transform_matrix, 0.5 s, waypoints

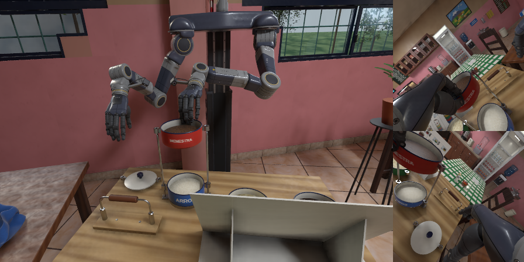R 451 -448 231, 0 1 -100, 100 -1 0, 96, tips 15 -12 123, 21 106 124, 4 106 125, -13 107 122, -28 104 102. L 510 -212 282, 42 -10 -90, -85 30 -43, 0, tips 16 -42 124, 22 -53 126, 4 -52 125, -13 -58 121, -28 -49 109. Base. Camera 1220 -198 529, -92 3 -38, 5 100 -4
right matrix: 0.012 1.000 -0.002 0.451 1.000 -0.012 0.005 -0.448 0.005 -0.002 -1.000 0.231; gripper: 0.096; thumb: 0.015 -0.012 0.123; index: 0.021 0.106 0.124; middle: 0.004 0.106 0.125; ring: -0.013 0.107 0.122; little: -0.028 0.104 0.102
left matrix: -0.308 -0.853 0.422 0.510 -0.950 0.295 -0.097 -0.212 -0.042 -0.431 -0.901 0.282; gripper: 0.000; thumb: 0.016 -0.042 0.124; index: 0.022 -0.053 0.126; middle: 0.004 -0.052 0.125; ring: -0.013 -0.058 0.121; little: -0.028 -0.049 0.109
base: 0.000 0.000 0.000

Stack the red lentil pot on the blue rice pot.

right matrix: 0.011 1.000 -0.001 0.451 1.000 -0.011 0.004 -0.447 0.004 -0.001 -1.000 0.231
left matrix: -0.308 -0.849 0.430 0.510 -0.950 0.295 -0.100 -0.212 -0.042 -0.439 -0.897 0.267; thumb: 0.020 -0.078 0.102; index: 0.019 -0.028 0.114; middle: 0.005 -0.043 0.120; ring: -0.012 -0.054 0.119; little: -0.027 -0.049 0.109
